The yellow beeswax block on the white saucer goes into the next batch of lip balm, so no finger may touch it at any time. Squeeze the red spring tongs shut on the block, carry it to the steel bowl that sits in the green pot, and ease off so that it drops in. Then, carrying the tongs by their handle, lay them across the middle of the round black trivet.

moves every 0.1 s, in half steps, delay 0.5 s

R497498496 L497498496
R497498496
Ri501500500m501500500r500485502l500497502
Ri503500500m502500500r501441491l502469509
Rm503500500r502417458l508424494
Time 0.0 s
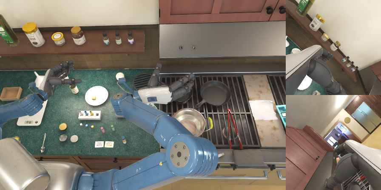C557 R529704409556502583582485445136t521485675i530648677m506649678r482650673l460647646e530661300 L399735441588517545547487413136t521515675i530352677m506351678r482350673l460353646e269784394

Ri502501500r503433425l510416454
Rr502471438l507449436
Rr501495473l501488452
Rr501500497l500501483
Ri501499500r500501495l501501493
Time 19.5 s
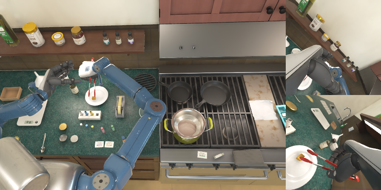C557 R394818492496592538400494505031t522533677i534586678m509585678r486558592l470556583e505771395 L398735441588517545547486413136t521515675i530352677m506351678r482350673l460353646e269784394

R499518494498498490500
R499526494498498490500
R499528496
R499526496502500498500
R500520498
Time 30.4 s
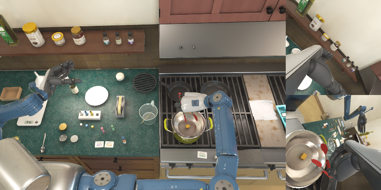C557 R551802419491587549401493492031t522540676i533592678m509593678r486557593l469556585e567742289 L399735441588517545547486413136t521515675i530352677m506351678r482350673l460353646e268785393

hold
R498500498
Rt501499501
R498500498t502499501
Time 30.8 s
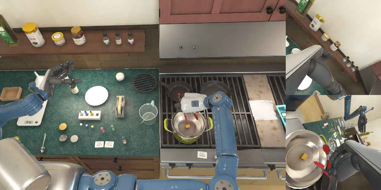C557 R551804419491587549401494492031t520540676i533593678m509593678r486557594l469556585e567742288 L399735441588517545547486413136t521515675i530352677m506351678r482350673l460353646e268785393

hold
R498498498t502498500
R498496498
R498492498
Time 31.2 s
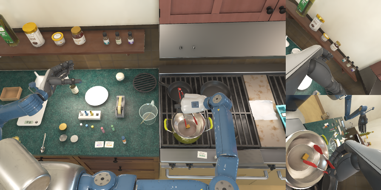C557 R551804418491587549400494492031t520541677i533593678m509593678r486557594l469556585e567742288 L399735441588517545547486413136t521515675i530352677m506351678r482350673l460353646e268785393

R498488498
hold
Rt499501500
hold
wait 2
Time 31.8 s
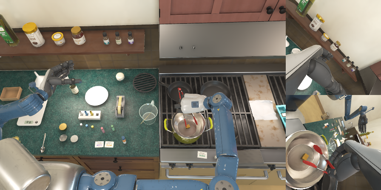C557 R551804418491587549401494492032t522539677i533593678m509593678r486557594l469556585e567742288 L399735442588517545547486413136t521515675i530352677m506351678r482350673l460353646e268785393

hold
hold
hold
hold
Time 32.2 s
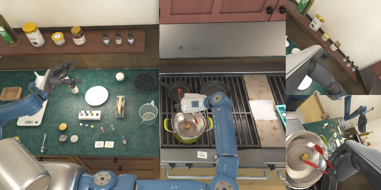C557 R551803418491587549401493492032t521540677i533593678m509593678r486557594l469556585e567742288 L399735441588517545547486413136t521515675i530352677m506351678r482350673l460353646e268785393

R496500501
R495502505
R495504507
R495502507t501500500
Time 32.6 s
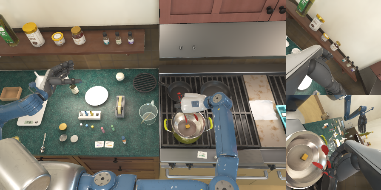C557 R551803418491587549401493492031t521540677i533593678m509593678r486557594l469556585e567742288 L399735441588517545547486413136t521515675i530352677m506351678r482350673l460353646e268785393

R497502505
R498504500
R499502492
R500502488
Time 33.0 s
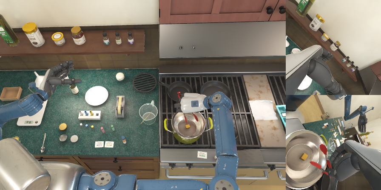C557 R551804420491587549401494492031t521540677i533593678m509593678r486557594l469556585e567742289 L399735441588517545547486413136t521515675i530352677m506351678r482350673l460353646e268785393

R502500484t504499500
R502500486t504498501
R500500490t504498501
Rt504498501
